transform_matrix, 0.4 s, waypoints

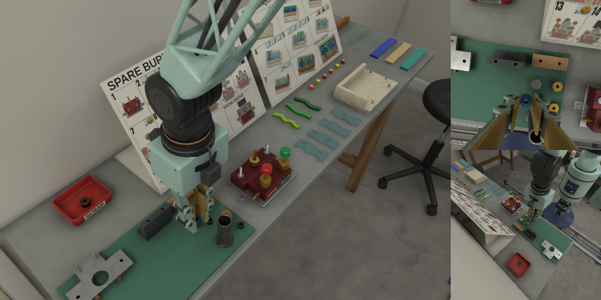R 753 4 73, 1 0 -100, 0 -100 0, 23. Camera 408 293 753, 46 -51 -73, -74 -67 0
matrix: 1.000 0.002 0.006 0.753 0.002 -1.000 -0.002 0.004 0.006 0.002 -1.000 0.073; gripper: 0.023

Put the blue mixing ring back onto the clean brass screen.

matrix: 1.000 0.002 0.001 0.762 0.002 -1.000 0.000 -0.092 0.001 0.000 -1.000 0.121; gripper: 0.000
